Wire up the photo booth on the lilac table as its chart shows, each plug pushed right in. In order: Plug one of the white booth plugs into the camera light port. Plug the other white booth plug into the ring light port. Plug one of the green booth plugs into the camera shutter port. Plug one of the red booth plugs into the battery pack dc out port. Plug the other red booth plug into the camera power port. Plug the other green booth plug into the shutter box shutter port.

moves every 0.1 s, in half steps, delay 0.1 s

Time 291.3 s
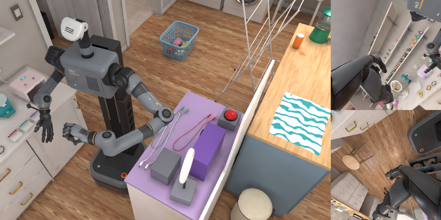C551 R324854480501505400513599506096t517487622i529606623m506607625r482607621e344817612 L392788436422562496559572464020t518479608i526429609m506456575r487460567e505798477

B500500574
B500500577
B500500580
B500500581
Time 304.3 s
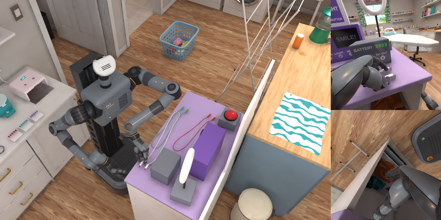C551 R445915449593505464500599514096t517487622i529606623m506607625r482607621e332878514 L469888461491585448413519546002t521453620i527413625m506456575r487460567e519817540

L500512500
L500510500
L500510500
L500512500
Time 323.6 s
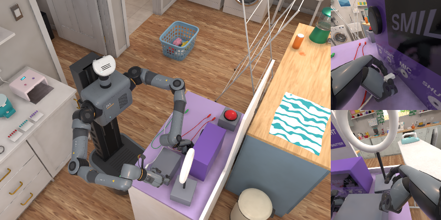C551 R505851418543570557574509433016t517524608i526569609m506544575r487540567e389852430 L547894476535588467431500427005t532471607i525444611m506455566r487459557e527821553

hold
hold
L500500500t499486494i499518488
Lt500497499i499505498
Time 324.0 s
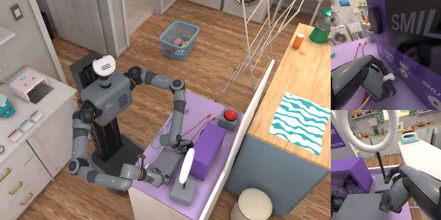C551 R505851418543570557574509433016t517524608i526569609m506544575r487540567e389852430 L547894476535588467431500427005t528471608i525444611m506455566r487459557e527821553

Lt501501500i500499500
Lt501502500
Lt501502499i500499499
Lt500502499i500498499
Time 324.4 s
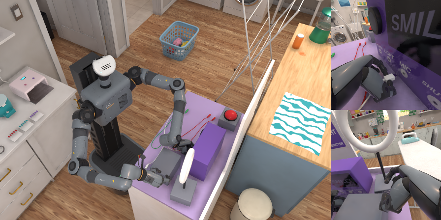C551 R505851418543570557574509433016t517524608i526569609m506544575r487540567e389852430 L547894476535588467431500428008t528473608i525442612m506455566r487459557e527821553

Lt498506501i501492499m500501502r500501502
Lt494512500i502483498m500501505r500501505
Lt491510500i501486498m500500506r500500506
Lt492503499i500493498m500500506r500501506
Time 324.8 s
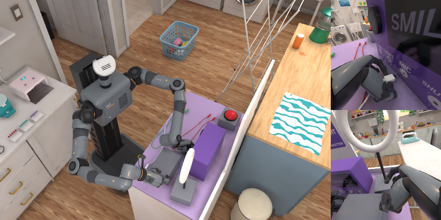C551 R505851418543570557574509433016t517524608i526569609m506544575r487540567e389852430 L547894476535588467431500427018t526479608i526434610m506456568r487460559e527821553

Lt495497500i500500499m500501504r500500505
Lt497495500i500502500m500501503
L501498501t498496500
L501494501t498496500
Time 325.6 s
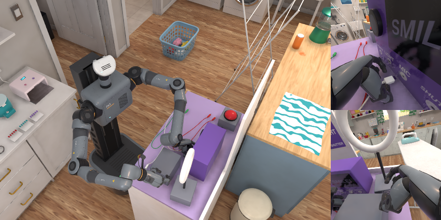C551 R505851418543570557574509433016t517524608i526569609m506544575r487540567e389852430 L548892476533588467435496424019t517478608i526428609m506456575r487460566e527821553

L504490499491478517500t500501500
L503494500
L500498500500496503500
hold
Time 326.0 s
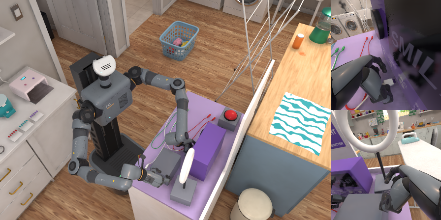C551 R505851418543570557574509433016t517524608i526569609m506544575r487540567e389852430 L548889475528590467447486416020t517479608i526428609m506456575r487460566e527821554

hold
hold
hold
L499502499499498499500
L497504497499494499500
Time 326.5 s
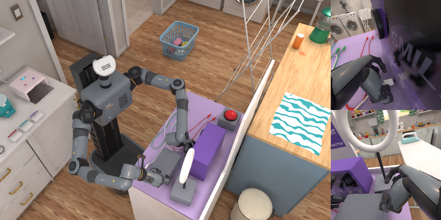C551 R505851418543570557574509433016t517524608i526569609m506544575r487540567e389852430 L548889475528590467448486416020t517479608i526428609m506456575r487460566e527821553

L497506497501494499500
L499506496501494499500
L500508497
L500510500
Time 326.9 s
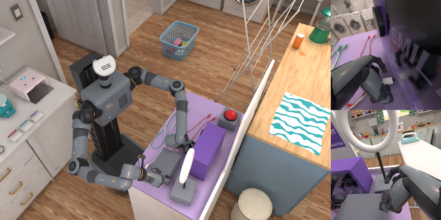C551 R505851418543570557574509433016t517524608i526569609m506544575r487540567e389852430 L548890474531590469452486413020t517479608i526428609m506456575r487460566e526822551

L499510501
L499510501
L500510500
L500510500
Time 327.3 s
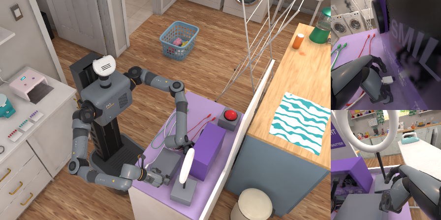C551 R505851418543570557574509433016t517524608i526569609m506544575r487540567e389852430 L548893475531590469452486413020t517479608i526428609m506456575r487460566e526824551

L500510500
L500512500
L500500500
hold
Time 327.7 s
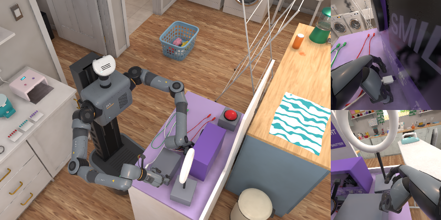C551 R505851418543570557574509433016t517524608i526569609m506544575r487540567e389852430 L548894475531590469452487413020t517479608i526429608m506456575r487460566e526824550

Li500500501
hold
hold
hold
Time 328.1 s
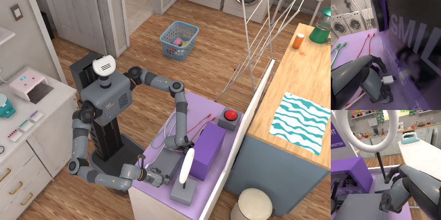C551 R505851418543570557574509433016t517524608i526569609m506544575r487540567e389852430 L548894475531590469452487413020t517479608i526429609m506456575r487460566e526824550

hold
Lt500499500i500501500
Lt500495500i499505500
hold
Li499505500
Li499505500
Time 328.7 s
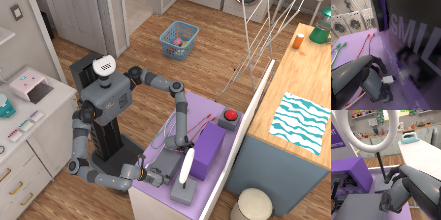C551 R505851418543570557574509433016t517524608i526569609m506544575r487540567e389852430 L548894475531590469452486413015t517476608i526432609m506456575r487460566e526824550

Lt500498500i499505500
Lt500503500i499505500
Li499505500
Li499505500
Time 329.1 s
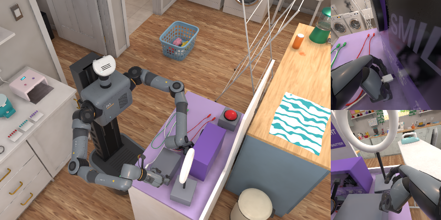C551 R505851418543570557574509433016t517524608i526569609m506544575r487540567e389852430 L548894475531590469452486413010t517474608i525438609m506456575r487460566e526824550

Li499505500
Li499505500
Li499505500
Li499505500
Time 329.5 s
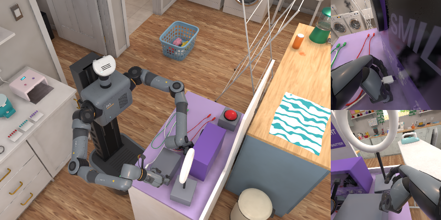C551 R505851418543570557574509433016t517524608i526569609m506544575r487540567e389852430 L548894474531590469452486413011t517477608i525444609m506456575r487460566e526824550

L500502500t501493498i500504497
Lt502484495i499512491m500500497r500500498
L500504500t503476490i499518484r500500497
Lt503477489i498521482m500500497
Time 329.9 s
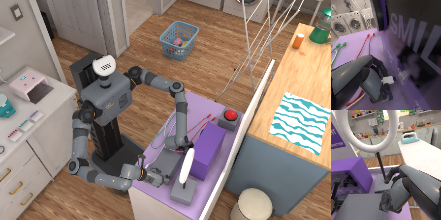C551 R505851418543570557574509433016t517524608i526569609m506544575r487540567e389852430 L548894474531590469452486413007t517474608i525446609m506456574r487460566e526824550

Lt504476488i498524481m500500497r500500497
L501504501m500500497r500500497
Lm500500497
Lm500500497r500500497
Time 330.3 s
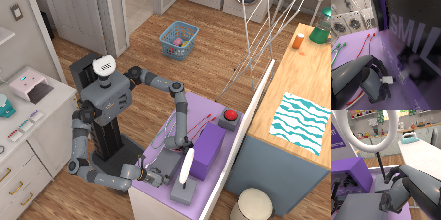C551 R505851418543570557574509433016t517524608i526569609m506544575r487540567e389852430 L548894474531590469452486413004t514471608i525445610m506456570r487460562e525824550

hold
Lt507478488i498525479m500500497r500499497
hold
Lm500500497r500499498
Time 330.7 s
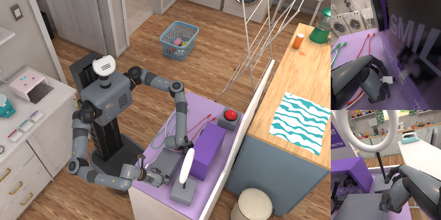C551 R505851418543570557574509433016t517524608i526569609m506544575r487540567e389852430 L548894474531590469452486413004t514471608i525444611m506456567r487459559e526824550

hold
hold
Lm500499499r500499499
Lr500504502
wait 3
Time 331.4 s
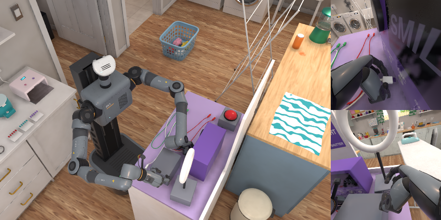C551 R505851418543570557574509433016t517524608i526569609m506544575r487540567e389852430 L548894474531590469452486413005t514471608i525444611m506455563r487462559e526824550

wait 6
L501486501
L500468503500500500500
L497448503497498500500
L493440504494496497500
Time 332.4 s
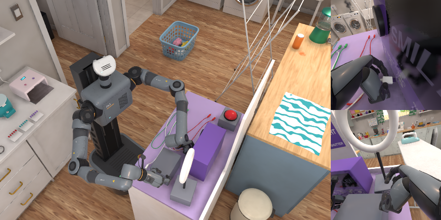C551 R506851418543570557574509433016t517524608i526569609m506544575r487540567e389852430 L548889475531590469452486413004t514470608i525445610m506455563r487462559e526823551

L488458514487490493500
L485486525481482488500
L488508539479478487500
L490520548481478485500
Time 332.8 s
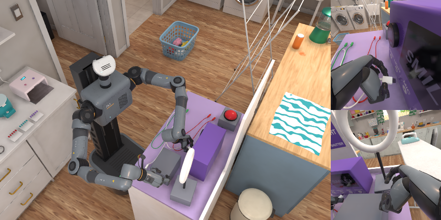C551 R505851418543570557574509433016t517524608i526569609m506544575r487540567e389852430 L545882478540583462460479411003t513470607i525445610m506455563r487462559e527819555

L503520535495480483500
L515512516509480483500e491500476
L513504505509486489500e491496476
Le496496490
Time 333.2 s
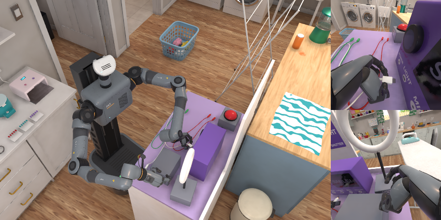C551 R505851418543570557574509433016t517524608i526569609m506544575r487540567e389852430 L547885485554577466470480407003t513470607i525445610m506455563r487462559e528820557

hold
hold
hold
hold
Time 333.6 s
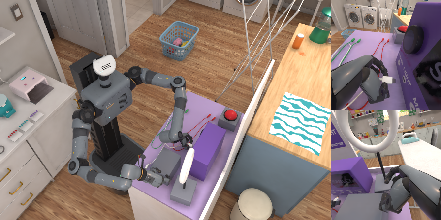C551 R505851418543570557574509433016t517524608i526569609m506544575r487540567e389852430 L547885485556577468472482406003t513470607i525445610m506455563r487462559e528819556

R511490514496498501500
R523478530491494505500 L500500500
R534468545486492508500
R542460556481492509500
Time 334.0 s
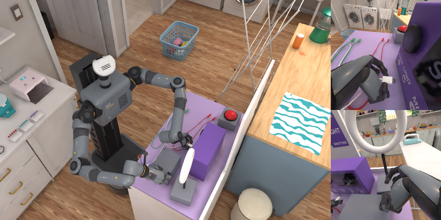C551 R508848422540573555575508435016t517524608i526569609m506544575r487540567e391850429 L547885485556577468472482406003t513470607i525445610m506455563r487462559e528819556

R549454566479492509500
R553450574476490509500
R556448579474490511500
R557448581474492511500e583446515
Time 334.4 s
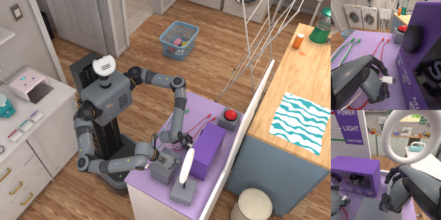C551 R519838437530584544580503440016t517524608i526569609m506544575r487540567e404840428 L547885485556577469472482406003t513470607i525445610m506455563r487462559e528819556

R557450581473494509500
R557452581471494508500
R557454581470494509500
R559458582470494509500
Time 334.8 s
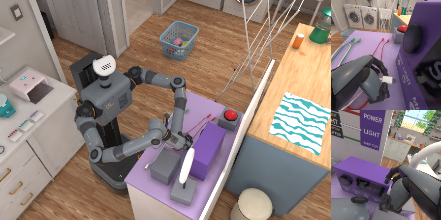C551 R532828454522594527583497444016t517524608i526569609m506544575r487540567e422826433 L547885485556577469472482406003t513470607i525445610m506455563r487462559e528819556

R558460585470494506500
R557462586470494506500e574442570
R557466586467494506500e571444581
R554468589467496506500e564442591
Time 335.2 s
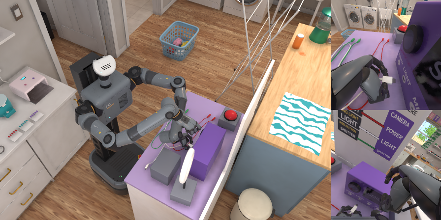C551 R545820472515599506586490450016t517524608i526569609m506544575r487540567e439812446 L547885485556577469472482406003t513470607i525445610m506455563r487462559e528819556

R551470589469496505500e555446596
R544474585469496502500
R533480570473498501500
R524484552480498499500
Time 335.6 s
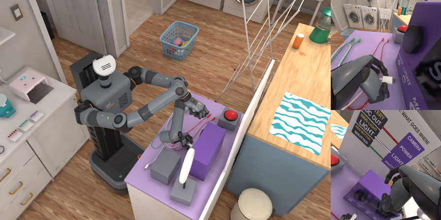C551 R555813490511598482588482456016t517524608i526569609m506544575r487540567e452800468 L547885485556577468472482406003t513470607i525445610m506455563r487462559e528819556

R512490527490498498500
hold
hold
hold
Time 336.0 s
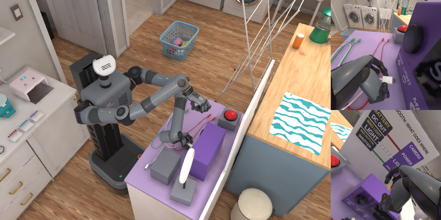C551 R557812495512596476588479457016t517524608i526569609m506544575r487540567e454796477 L547885485556577468472482406003t513470607i525445610m506455563r487462559e528819556

hold
hold
R500500500
hold
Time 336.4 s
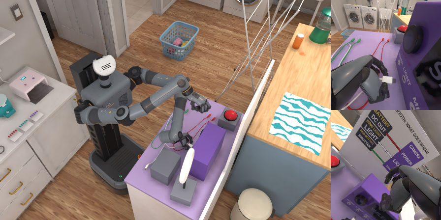C551 R557812495512596476588479458016t517524608i526569609m506544575r487540567e454797476 L547885485556577468471482406003t513470607i525445610m506455563r487462559e528819556

L506502497503494503500
L513502496506490503500e492498480
L516504493506488503500e489494477
L516502493506486503500e488498473
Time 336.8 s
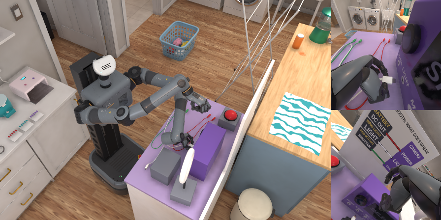C551 R557812495512596476588479458016t517524608i526569609m506544575r487540567e454797476 L549886485556578473477484404003t513470607i525445610m506455563r487462559e527819554

L516502493506486503500e488500476
L514502495506488503500e488498476
Le492494483
L503500500
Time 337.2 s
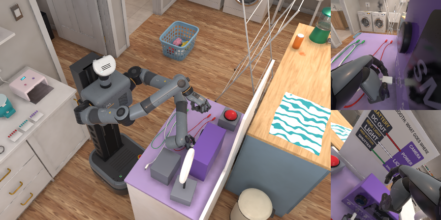C551 R557812494512596476588479458016t517524608i526569609m506544575r487540567e454797477 L553886484556581482487488402003t513470607i525445610m506455563r487462559e524819548

L500500500500500500500
hold
hold
R506506486501502499500
R512514469504504496500
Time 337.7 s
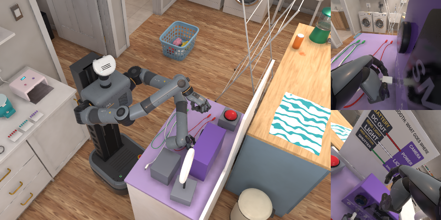C551 R557812494512596476588479458016t517524608i526569609m506544575r487540567e454797477 L553886484557581483487488402003t513470607i525445610m506455563r487462559e524818547

R515520455507504496500
R517524445509504495500
R519528435510506493500
R522534427512508492500
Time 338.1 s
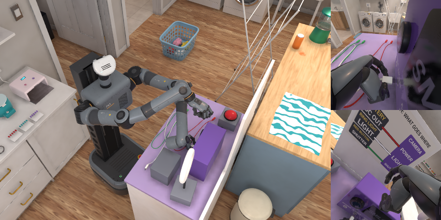C551 R561816486514597480586478454016t517524608i526569609m506544575r487540567e454800472 L553887484556581482487488402003t513470607i525445610m506455563r487462559e524818547

R522538421512508489500
R521542423512508489500
R518544428512508489500
R513546441510506490500
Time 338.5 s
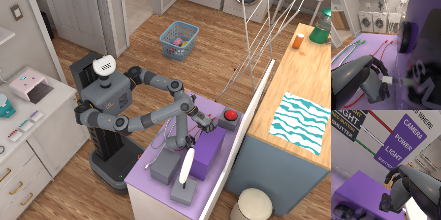C551 R566824469520597488581477447016t517524608i526569609m506544575r487540567e452806466 L553887484556581482487488402003t513470607i525445610m506455563r487462559e524818547

R508544459506504492500e492536474
R505538476503502494500e493532481
R502522490
hold
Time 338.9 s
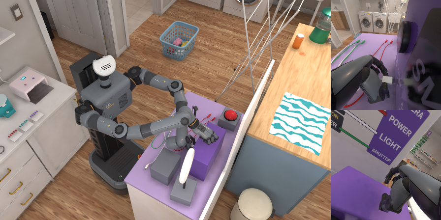C551 R568834460525597493578475443016t517524608i526569609m506544575r487540567e451813460 L553887484556581482487488402003t513470607i525445610m506455563r487462559e524818547

hold
hold
hold
R500502500
R501504501 L499500499497500500500
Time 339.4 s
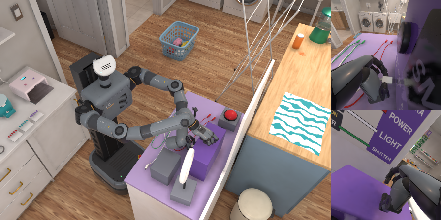C551 R568835459525597493578475443016t517524608i526569609m506544575r487540567e451813460 L553886484557581482487488402003t513470607i525445610m506455563r487462559e524818547

R501506501 L499500499494498500500
R500506500 L500500500493498501500
R500508500 L500500500493500501500
R500510500 L501500501494500500500
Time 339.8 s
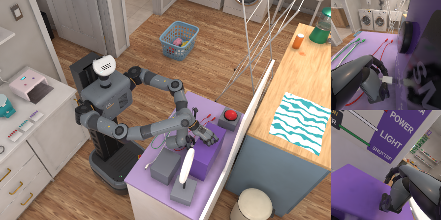C551 R568836459525597493578475443016t517524608i526569609m506544575r487540567e451814460 L553887483556580480488484402003t513470607i525445610m506455563r487462559e524818548

R499512501 L501500501496498498500
R500510500
R500510500
R500510500
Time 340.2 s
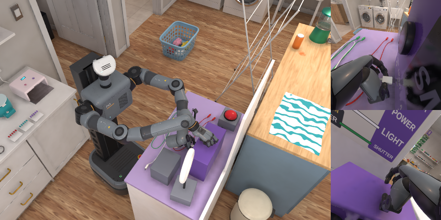C551 R568838460525597492578475443016t517524608i526569609m506544575r487540567e451815459 L553887483557579478488481402003t513470607i525445610m506455563r487462559e525818549

R500510500
R500510500
R500512500
R500500500
